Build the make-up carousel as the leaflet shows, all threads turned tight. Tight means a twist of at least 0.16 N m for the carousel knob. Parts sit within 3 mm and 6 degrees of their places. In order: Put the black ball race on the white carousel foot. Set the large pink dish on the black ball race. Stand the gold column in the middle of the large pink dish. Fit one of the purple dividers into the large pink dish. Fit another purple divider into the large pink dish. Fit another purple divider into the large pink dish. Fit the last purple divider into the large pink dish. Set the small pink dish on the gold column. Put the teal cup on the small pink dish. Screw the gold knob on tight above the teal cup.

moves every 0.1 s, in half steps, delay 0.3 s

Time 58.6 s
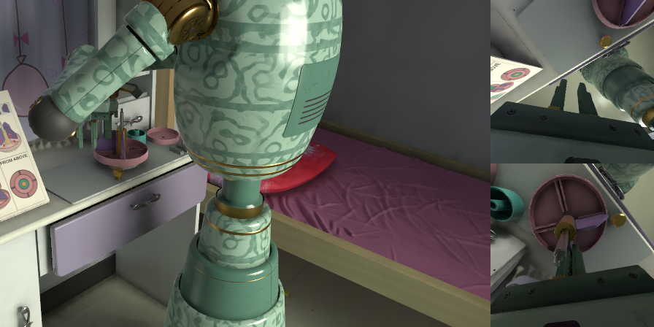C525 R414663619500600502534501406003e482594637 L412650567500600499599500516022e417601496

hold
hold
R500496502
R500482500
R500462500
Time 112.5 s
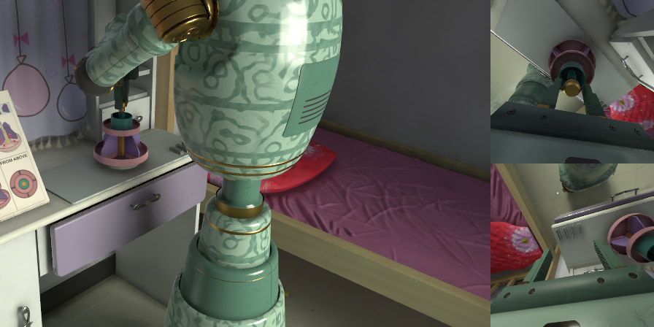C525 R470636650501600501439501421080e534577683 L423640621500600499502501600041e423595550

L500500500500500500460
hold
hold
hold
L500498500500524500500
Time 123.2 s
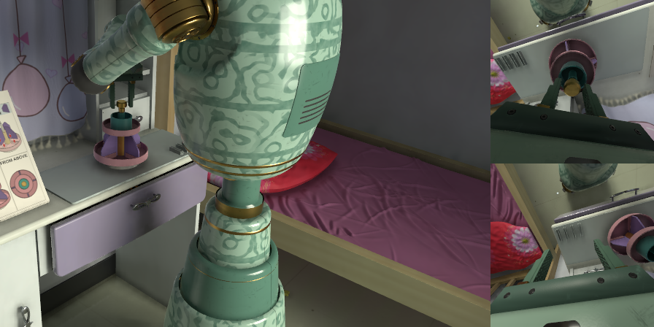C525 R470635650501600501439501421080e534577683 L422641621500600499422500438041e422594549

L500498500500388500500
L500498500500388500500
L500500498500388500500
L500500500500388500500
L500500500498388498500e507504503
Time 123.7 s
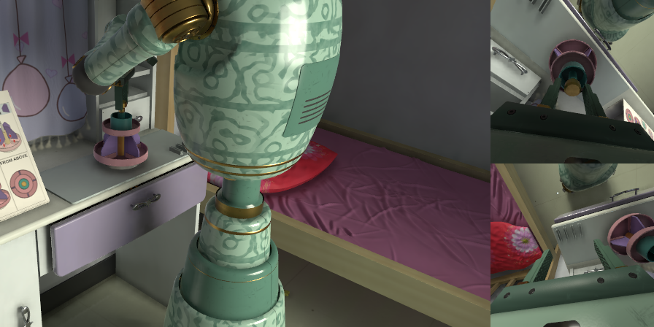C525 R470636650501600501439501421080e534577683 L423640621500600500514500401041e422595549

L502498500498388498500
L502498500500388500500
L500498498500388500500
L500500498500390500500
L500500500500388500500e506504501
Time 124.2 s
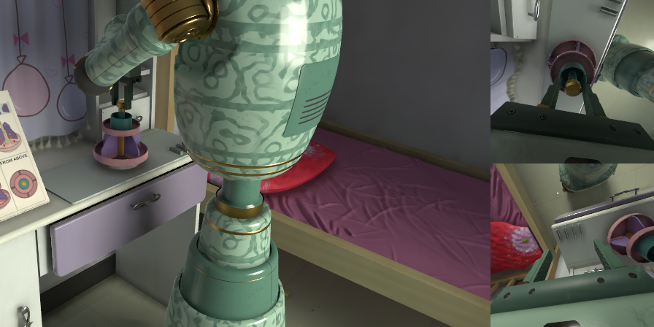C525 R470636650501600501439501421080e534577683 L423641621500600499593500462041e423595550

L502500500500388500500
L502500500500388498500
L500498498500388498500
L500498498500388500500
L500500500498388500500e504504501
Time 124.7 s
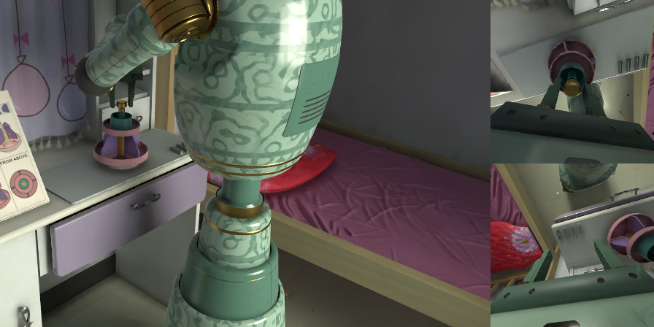C525 R470636650501600501439501421080e534577683 L423641621500600499580501560041e423595550

L500500500500412500500
L502500500500458500500
L502498498500490500500
hold
L500498500
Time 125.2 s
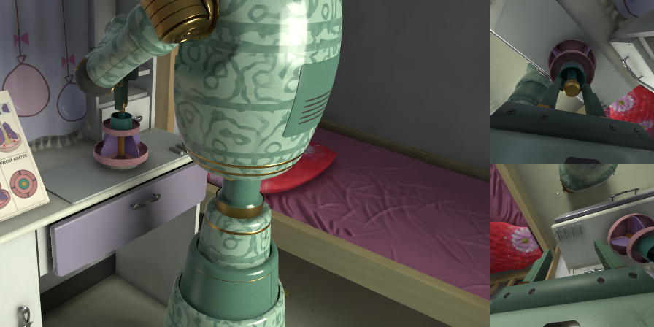C525 R470636650501600501439501421080e534577683 L423641621500600499501501600041e423596550

L500500500500500500460
hold
hold
hold
L500498500500526500500
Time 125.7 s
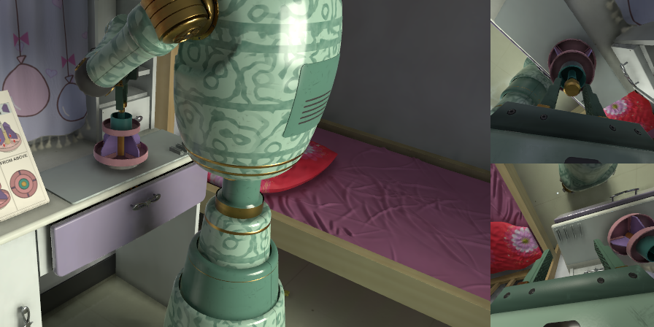C525 R470636650501600501439501421080e534577683 L423641621500600499500501600028e423596550

L500500500500570500500
L500500500500600500500
L500500500500610500500
L500500500500612500500
L500500500502612500500
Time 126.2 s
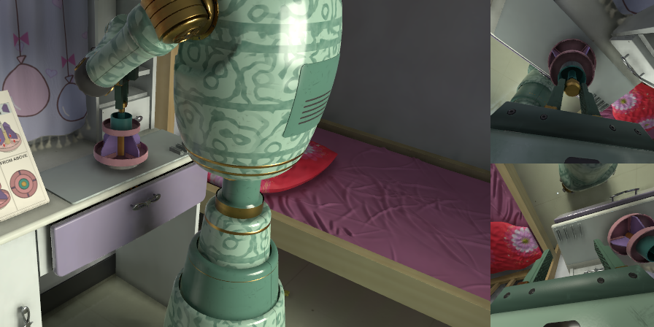C525 R470635650501600501439501421080e534577683 L423641621500600499533501594028e423595550

L500500500502612500500e504504497
L500500500502612500500
L500500500502612500500
L500500500502612500500
L500500500502612500500
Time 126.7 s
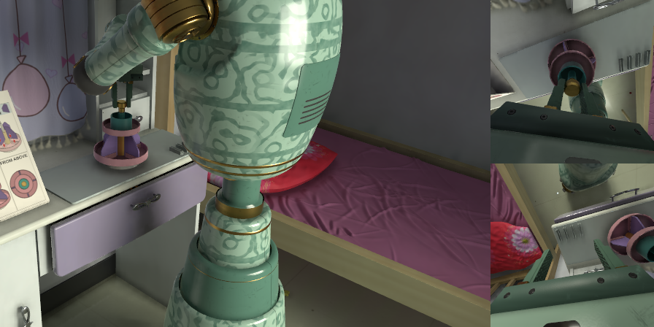C525 R470635650501600501439501421080e534577683 L423641621500600499598500520028e423595550

L500500500502612500500
L500500500502612500500
L500500500500612500500e502502500
L500500500500614500500
L500500500502612500500
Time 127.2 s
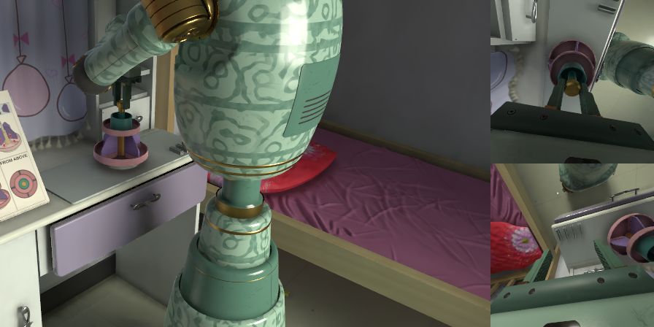C525 R470636650501600501439501421080e534577683 L423641621500600499567500425028e422594550

L500500500502612500500
L500500500502612500500
L500500500502612500500
L500500500502612500500e504504499
L500500500502612500500
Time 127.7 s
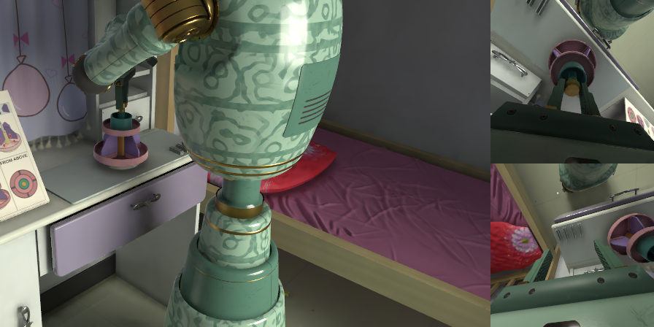C525 R470635650501600501439501421080e534577683 L423641621500600499469499405028e422594550

L500500500502612500500
L500500500502612500500
L500500500502612500500
L500500500502588498500
L500500500502544498500
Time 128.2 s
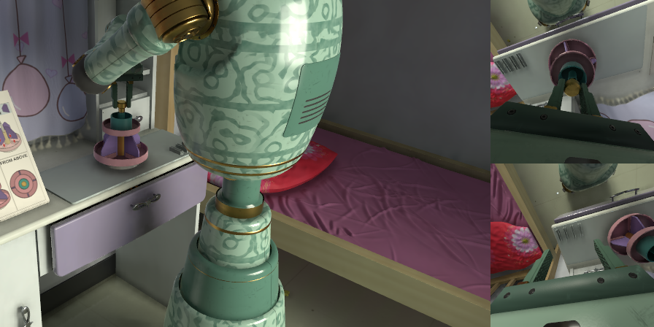C525 R470636650501600501439501421080e534577683 L423641621500600499402499479028e422594550

L500500500502512500513
hold
hold
hold
L502498500500474498500
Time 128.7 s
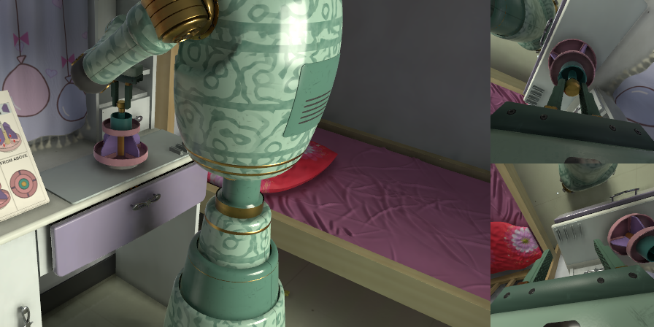C525 R470636650501600501439501421080e534577683 L423641621499600499404500529041e421594549

L502498500500430498500e504504501
L500498500500400500500
L500500500500390500500
L500500500498390500500
L500498500498388500500
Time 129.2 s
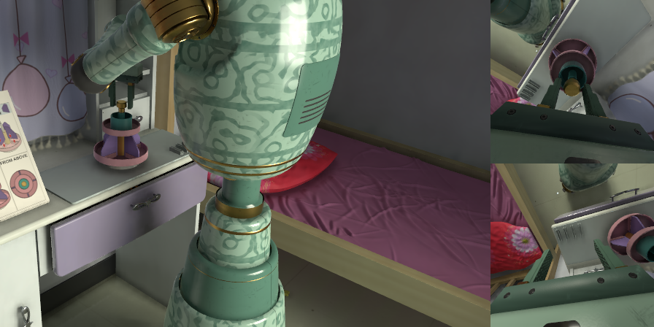C525 R470636650501600501439501421080e534577683 L423641621500600500400500495041e422594549

L502498500500388500500e504504501
L502500500500390500500
L500500498500390500500
L500498498500388500500
L500498500500388500500e504504501
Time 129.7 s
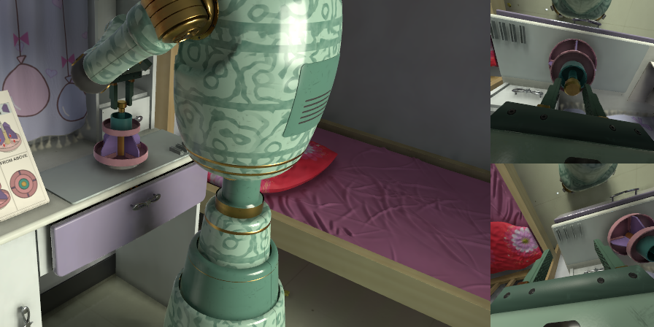C525 R470636650501600501439501421080e534577683 L423641621500600500453500412041e422595550

L500500500498388500500
L502500500498390498500
L502498500500388498500
L500500498500388500500
L500500498500390500500e504504499
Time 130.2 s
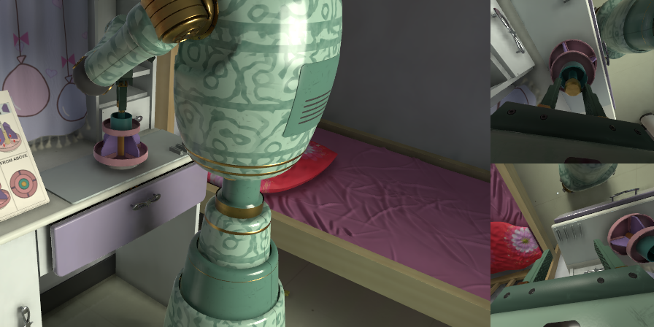C525 R470636650501600501439501421080e534577683 L422641621499600499552499415041e422595550

L500498500500390500500
L502498500500390500500
L500500500500388500500
L500500498500388498500e504504501
L502500498500390498500
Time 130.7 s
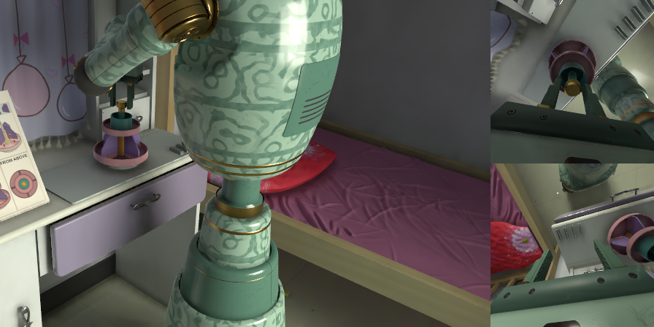C525 R470636650501600501439501421080e534577683 L422641621500600499600500501041e423595550

L502500500500388500500
L500498500498388500500
L500498500500388500500
L500498500500388500500e504506501
L500500498500388498500
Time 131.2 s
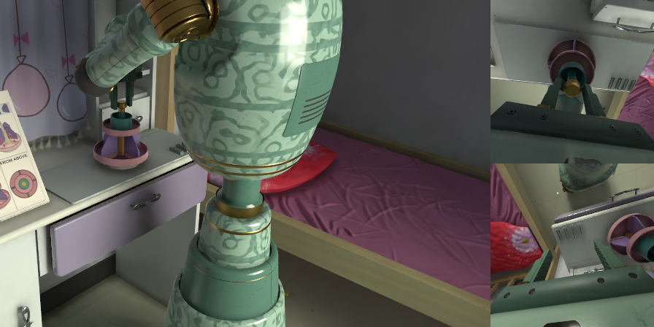C525 R470636650501600501439501421080e534577683 L423641621500600499550501587041e423595550

L502500498500414498500
L500498500500458500500
hold
hold
hold
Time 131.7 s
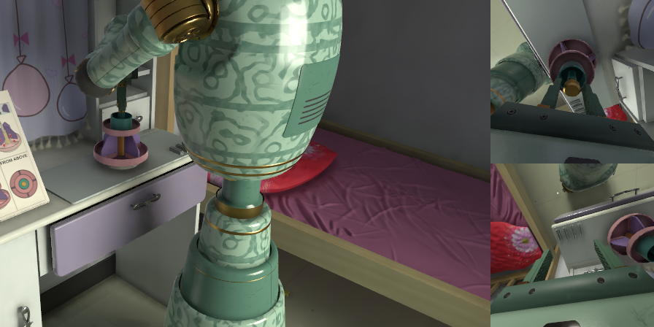C525 R470636650501600501439501421080e534577683 L423641621500600499463501593041e424596550

L502500500500500500460
hold
hold
hold
L500500500500524500500
L500500500500568500500
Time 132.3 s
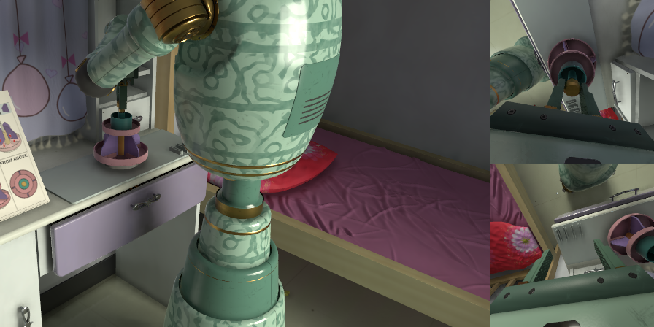C525 R470635650501600501439501421080e534577683 L423641621500600499461501592028e424596550

L500500500500598500500
L500500500500608500500
L500500500500608502500
L500500500500608502500e504502499
L500500500500608500500
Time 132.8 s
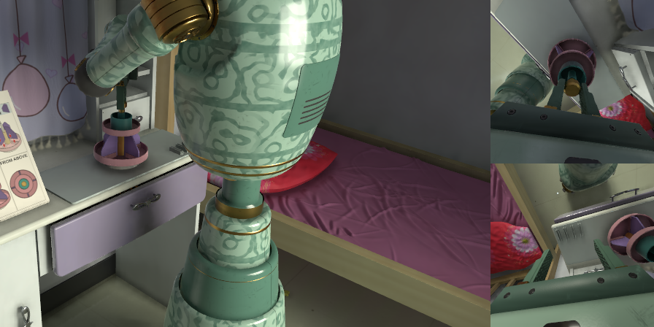C525 R470636650501600501439501421080e534577683 L423641621500600499513501599028e423595550

L500502500500608500500
L500502500502608500500
L500502500502608500500
L500502500502610502500
L500502500502610502500
